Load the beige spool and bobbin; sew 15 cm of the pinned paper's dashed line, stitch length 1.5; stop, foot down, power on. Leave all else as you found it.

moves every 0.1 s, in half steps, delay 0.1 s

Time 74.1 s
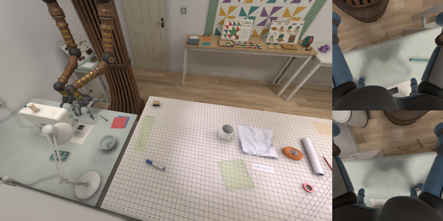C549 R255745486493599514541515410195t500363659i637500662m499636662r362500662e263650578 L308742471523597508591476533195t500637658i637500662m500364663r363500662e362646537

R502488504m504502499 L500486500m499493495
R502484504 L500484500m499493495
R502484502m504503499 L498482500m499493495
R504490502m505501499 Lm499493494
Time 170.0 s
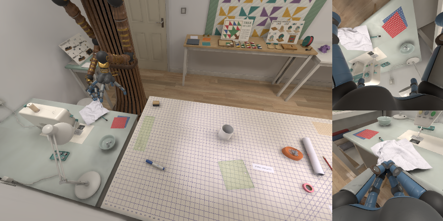C549 R305736498540534415426566491000t500491683i512498684m498508683r486501682e302646634 L371678453486596475599516505195t500637659i638500662m500362662r362500662e401656562

L429560521516468493500
L429560521514468493500
L429560521514468493500
L431560523516468493500
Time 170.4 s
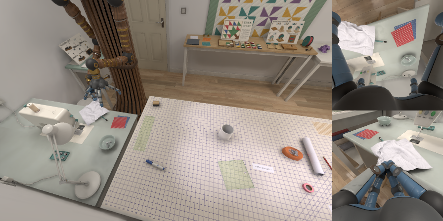C549 R305736498540534415426566491000t500491683i512498684m498508683r486501682e302646634 L355692457497599484595508531195t500637659i638500662m500362662r362500662e398655558

L431560521516468493500
L431560521516468493500
L431560521514468495500
L431560521514466495500
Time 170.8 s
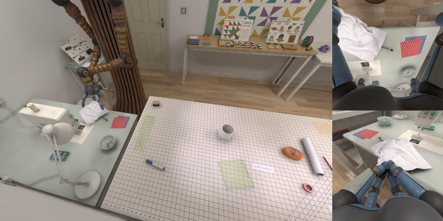C549 R304736498540534415426566491000t500491683i512498684m498508683r486501682e302646634 L340706462507600496584496555195t500637659i638500662m500362662r362500662e394654549

L431560521514466495500
L431560521516468495500
L437560520516470497500
L445558516512472497500
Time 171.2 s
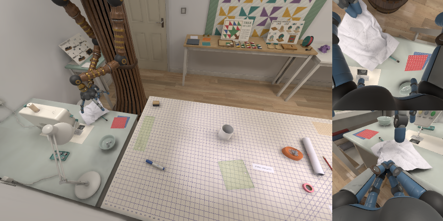C549 R304736498540534415426566491000t500491683i512498684m498508683r486501682e302646634 L325720467512599510566485574195t500637659i638500662m500362662r362500662e386651538

L465558510504484502500
L482558507
L494554506496500506500
L498546502494500506500
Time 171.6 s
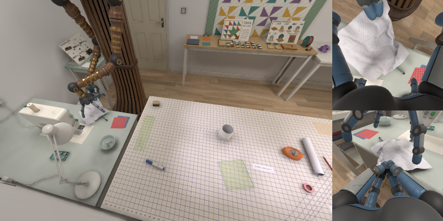C549 R304736498540534415426566491000t500491683i512498684m498508683r486501682e302646634 L317734469513598516555479581195t500637659i638500662m500362662r362500662e380648532

L502538502
L502528502
L500522500
L500520500
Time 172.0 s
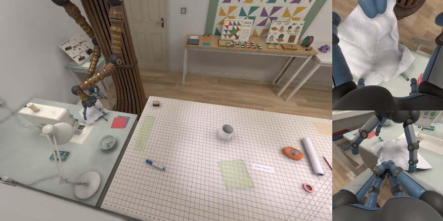C549 R304736498540534415426566491000t500491683i512498684m498508683r486501682e302646634 L316743470510598515555482581195t500637659i638500662m500362662r362500662e380648532

L502512502
hold
hold
Lm499502501
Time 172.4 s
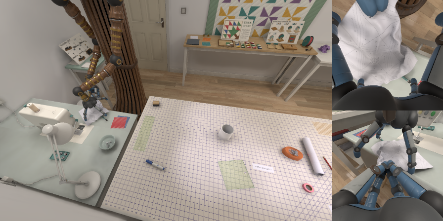C549 R304736498540534415426566491000t500491683i512498684m498508683r486501682e302646634 L316745469509599514556484581195t500637659i638500662m500360661r362500662e380648532

hold
hold
Lm500502501
hold
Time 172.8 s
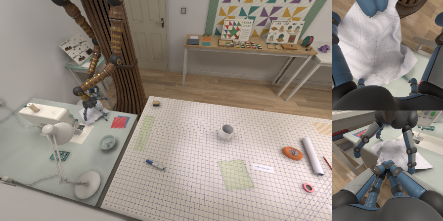C549 R304736498540534415426566491000t500491683i512498684m498508683r486501682e302646634 L316745469509599513556484581195t500637659i638500662m500362661r362500662e380648532

hold
hold
hold
R502498500 L502500500
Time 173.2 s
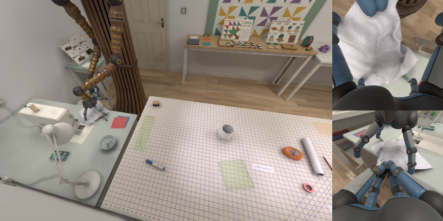C549 R304736498540534415426566491000t500491683i512498684m498508683r486501682e302646634 L316745469509599513556484581195t500637659i638500662m500363662r362500662e380648532

R503500490502502500500 L499502490m499500500
R505500480 L498502476m500499500
R506502474502504502500 L498502470
R506502474504504502500 L498502470
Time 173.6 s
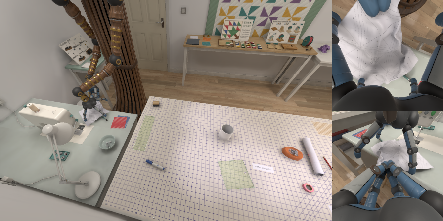C549 R305736496540534415426567492000t500491683i512498684m498508683r486501682e302646632 L316745467509599513556484581195t500637659i638500662m500362662r362500662e379647530

R506500476504504502500 L498502470
R506500476502504502500 L498502470500500500500m499502501
R508500475502504502500 L498502470
R506500476502504502500 L498500470
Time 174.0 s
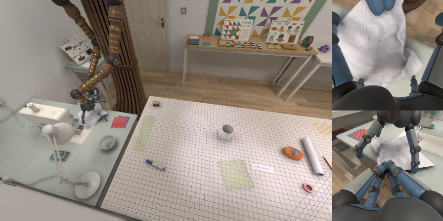C549 R306737490537537415425566496000t500491683i512498684m498508683r486501682e302648629 L315746460508599512556485581195t500637659i638500662m501361661r362500662e376645524

R507500478502504502500 L498500468
R506500476 L498502470m499500500
R505500478502502500500 L496502474500498500500
R503502480502504500500 L497504478
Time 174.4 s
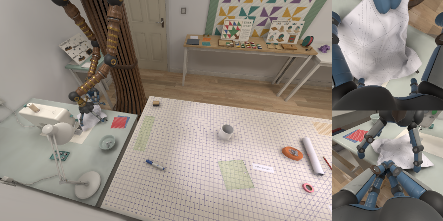C549 R307738484534538414424565499000t500491683i512498684m498508683r486501682e301649626 L314746453508599512556486581195t500637659i638500662m500363662r362500662e373641518

R503500482502504502500 L497504478500498500500
R501500482 L497504480500500500500m499499499
R501500490 L499502488m499498499
hold
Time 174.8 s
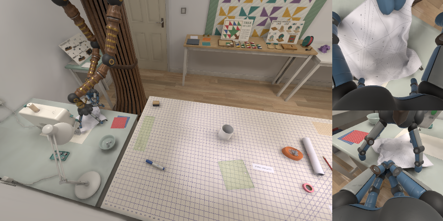C549 R307738479532539414424565501000t500491683i512498684m498508683r486501682e300650623 L313747448507599510556488582195t500637659i638500662m500363662r362500662e371639515

L502502502502498498500
Lm499498499
Lm499498499
R502498502
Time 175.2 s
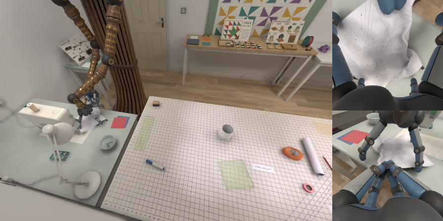C549 R307738478532539414424565501000t500491683i512498684m498508683r486501682e300650623 L312747447507599510556488582195t500637659i638500662m500362662r362500662e370639514

hold
hold
hold
hold
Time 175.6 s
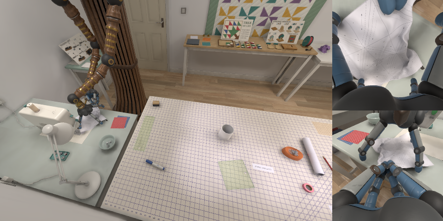C549 R307738478532540414424565501000t500491683i512498684m498508683r486501682e300650623 L312747447507599510556488582195t500637659i638500662m500361661r362500662e370638514

hold
R500500496502502500500 L502500496
R501500490 L501502488500500500500m500501500
R501500486500502500500 L501502486
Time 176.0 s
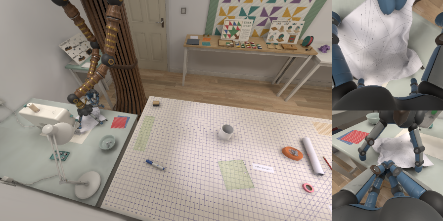C549 R307738478532540414424565502000t500491683i512498684m498508683r486501682e300650623 L312747446507599510556488582195t500637659i638500662m500361661r362500662e370638514

R501500484 L499502486
R501498484500502500500 L499504486500498500500
R499500486 L499504486
R499500492502502502500 L501500486m498498499
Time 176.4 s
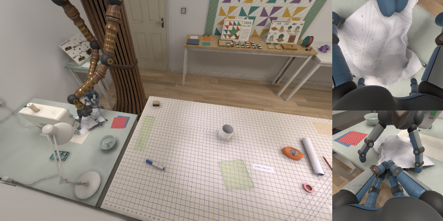C549 R307738474531540414424565503000t500491683i512498684m498508683r486501682e299651620 L312748444505600507557491582195t500637659i638500662m501363662r362500662e370637513

L499496490504498498500
R502500500500500500500 L502484498m497497498
R500500500 L506472506
R500500498 L515460509504502500500m498496497
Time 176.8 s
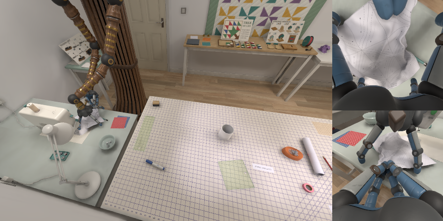C549 R307738473530541414424565504000t500491683i512498684m498508683r486501682e299651619 L312748443505600506557492581195t500637659i638500662m500364663r362500662e370638513

R502500496 L523454511502510502500
R502500496 L532454502498522504500m499495496
R500500494 L542456491496530504500m499495496
R499500492 L545458487496534504500m499495495
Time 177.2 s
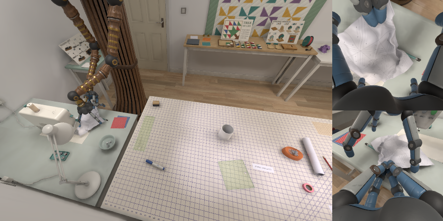C549 R307739472530540414424565504000t500491683i512498684m498508683r486501682e298651618 L317739445505600507565492575195t500637659i638500662m499364663r362500662e377643519

R499500492 L545460485496536506500m499495495
R499500492 L547462487494536506500
R493498490 L550464491494538504500i500504500m500493495
L539464487494540506500i500502500m501497498
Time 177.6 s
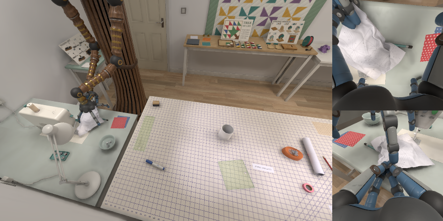C549 R307739470530540413424564504000t500491683i512498684m498508683r486501682e298652617 L327731442502600503583496556195t500637659i638498662m499364662r362500662e385647524

L529466480496538506500m501498499
R500500502 L519470477496536504500m501500500
L508474473496534504500
L501480478498526504500
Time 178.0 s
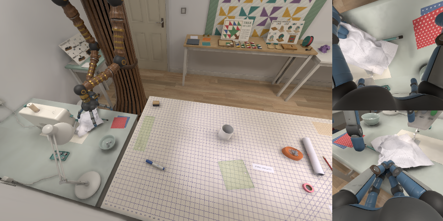C549 R306739469530540414424565504000t500491683i512498684m498508683r486501682e298652616 L333724437498600499596502529195t500637659i638500662m500362661r362500662e389648527

L501486486500518504500
L502492494
hold
hold
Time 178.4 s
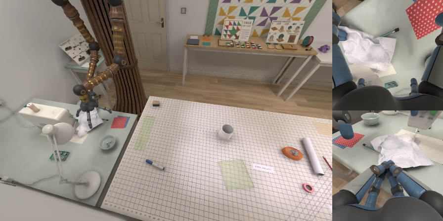C549 R306739469530541414424565504000t500491683i512498684m498508683r486501682e298652616 L333721433495600500599505515195t500637659i638500662m500362662r362500662e390647524

hold
hold
hold
hold
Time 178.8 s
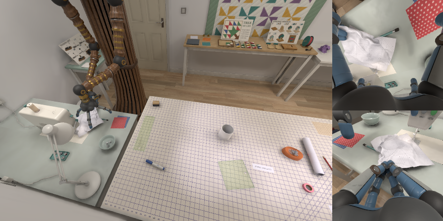C549 R306739469530540414424565504000t500491683i512498684m498508683r486501682e298652616 L333721433495600499599505515195t500637659i638500662m500362662r362500662e390647524

hold
hold
hold
hold
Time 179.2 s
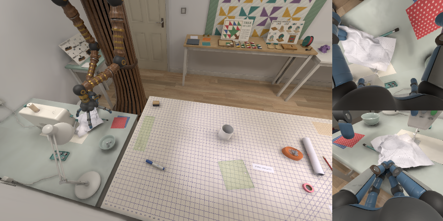C549 R306739469530540414424565504000t500491683i512498684m498508683r486501682e298652616 L333721433495600499599505515195t500637659i638500662m500362662r362500662e390647524

hold
L513502491500502498500
L529508478500504496500
L548514461501504492500
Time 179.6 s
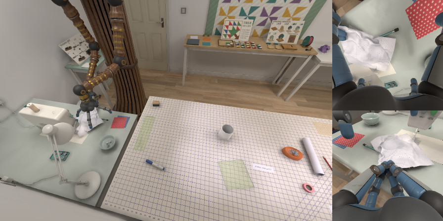C549 R306739469530540414424565504000t500491683i512498684m498508683r486501682e298652616 L334721433496600499599504515195t500637659i638500662m500362662r362500662e390647523

L563514448501504488500
L565490446501504488500
L557462454499504490500
L536430470
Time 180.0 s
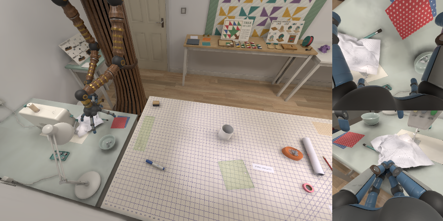C549 R306739469530541414424565504000t500491683i512498684m498508683r486501682e298652616 L347723422503600501599497511195t500637659i638500662m500362662r362500662e390643515

L511416485500502498500
L479436487
L453470483
L451494487
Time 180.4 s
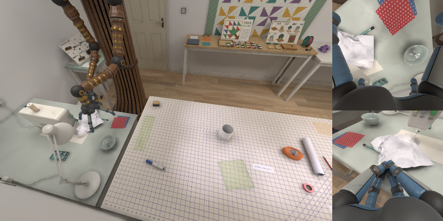C549 R307739470530540414424565504000t500491683i512498684m498508683r486501682e298652616 L350709417505600500599495510195t500637659i638500662m500362662r362500662e391641511

L464506494
L484514507
L499520516
L505518518
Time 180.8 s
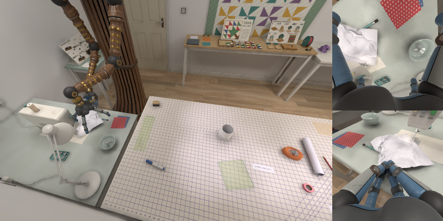C549 R306739469530541414424565504000t500491683i512498684m498508683r486501682e298652616 L342710415506600501599494510195t500637659i638500662m500362662r362500662e387638507

L503510514
L501492510
L501480516
L505494548
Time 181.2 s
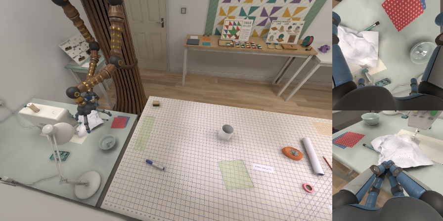C549 R306739469530540414424565504000t500491683i512498684m498508683r486501682e298652616 L342712417505600500599495510195t500637659i638500662m500362662r362500662e388640509

L503518578
L475532576500498504500
L442534556499496508500
L418532529499494510500
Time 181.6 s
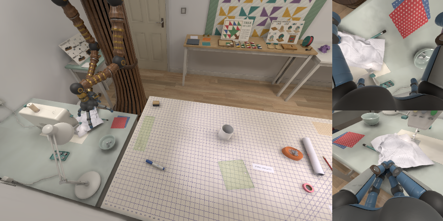C549 R306739469530540414424565504000t500491683i512498684m498508683r486501682e298652616 L341714430504600500599496510195t500637659i638500662m500362662r362500662e390646521

L413528512499494512500
L430520503499496510500
L456512503501498508500
L478504503
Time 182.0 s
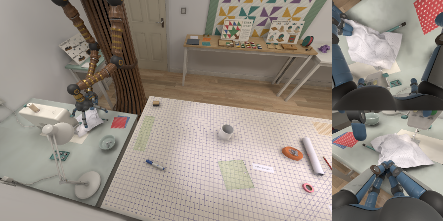C549 R306739469530541414424565504000t500491683i512498684m498508683r486501682e298652616 L323720434497600499599503515195t500637659i638500662m500362662r362500662e385645520

hold
hold
hold
hold
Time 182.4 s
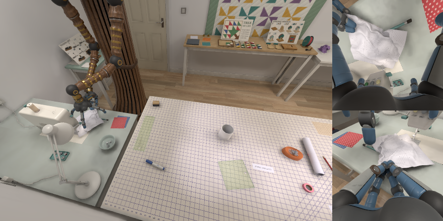C549 R306739469530540414424565504000t500491683i512498684m498508683r486501682e298652616 L321721434495600500599505515195t500637659i638500662m500362662r362500662e384645519

hold
hold
hold
hold
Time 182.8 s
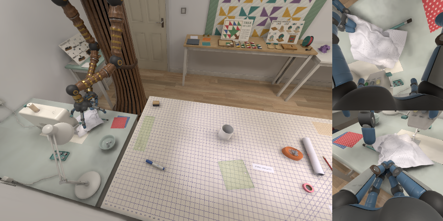C549 R306739469530541414424565504000t500491683i512498684m498508683r486501682e298652616 L320721434495600500599505515195t500637659i638500662m500362662r362500662e384645519

hold
hold
hold
L499498492
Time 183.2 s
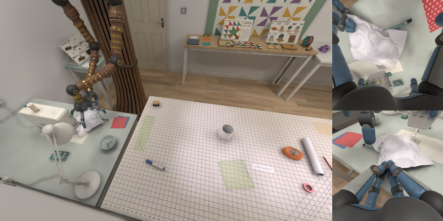C549 R306739469530540414424565504000t500491683i512498684m498508683r486501682e298652616 L321721434495600500599505515195t500637659i638500662m500362662r362500662e384645519

L497498482
L495498478
L497500480
L499498488498500500500
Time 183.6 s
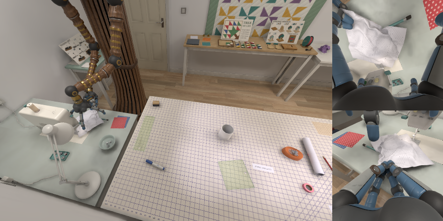C549 R306739469530541414424565504000t500491683i512498684m498508683r486501682e298652616 L320721431495600500599505515195t500637659i638500662m500362662r362500662e383643516

L500496500
L503498512
L505498522m497499499
L508498528500498500500
